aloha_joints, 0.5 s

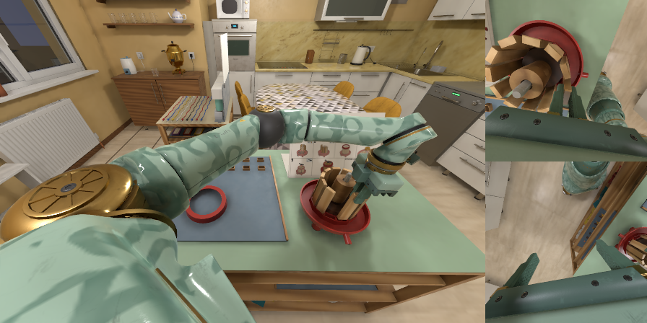R joints 132 59 -94 115 -112 133 -170, 390 -271 378, 0 0 -100, 0 100 0, 110. L joints 96 14 -88 67 -128 111 -25, 579 75 180, 0 0 -100, -67 -74 0, 11. Torso joints 307. Base. Head 50 40. Camera 133 65 563, 49 59 -64, 76 -64 0
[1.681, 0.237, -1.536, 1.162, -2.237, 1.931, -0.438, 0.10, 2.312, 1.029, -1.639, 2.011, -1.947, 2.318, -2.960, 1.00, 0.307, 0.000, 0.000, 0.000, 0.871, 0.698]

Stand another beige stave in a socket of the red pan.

[1.638, 0.235, -1.542, 1.154, -2.249, 1.886, -0.420, 0.00, 2.312, 1.029, -1.640, 2.011, -1.947, 2.318, -2.960, 1.00, 0.308, 0.000, 0.000, 0.000, 0.870, 0.698]
